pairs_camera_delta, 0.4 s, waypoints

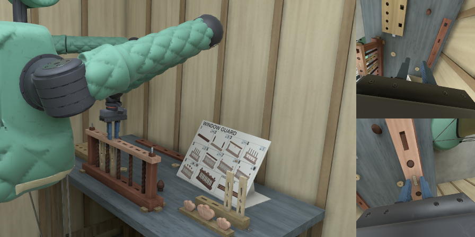R -283 77 1578, -6 97 22, -74 11 -67, 23. L -238 -177 1936, -5 97 22, 74 -12 66, 30. Base. Camera 666, 5 -97 -22

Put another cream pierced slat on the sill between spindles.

R: position x=+4 y=-11 z=-3 rotation rx=+0.1 ry=+0.0 rz=+0.1 | L: position x=+0 y=+0 z=+0 | base forward=+0 left=+0 turn_left=+0.0
